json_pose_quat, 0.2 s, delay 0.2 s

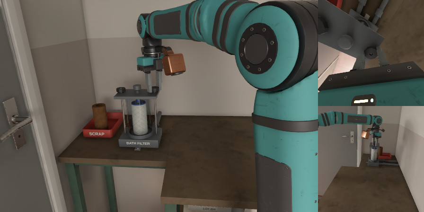R 698 -87 228, 0 0 -100, 10 -99 0, 32. Camera -50 324 469, 81 -47 -35, -51 -86 -4
{"arm": {"position": [0.698, -0.087, 0.228], "rotation": [0.001, -0.999, -0.050, 0.001], "gripper": 0.032}}

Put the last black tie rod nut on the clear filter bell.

{"arm": {"position": [0.698, -0.086, 0.227], "rotation": [0.001, -0.999, -0.043, 0.002], "gripper": 0.043}}
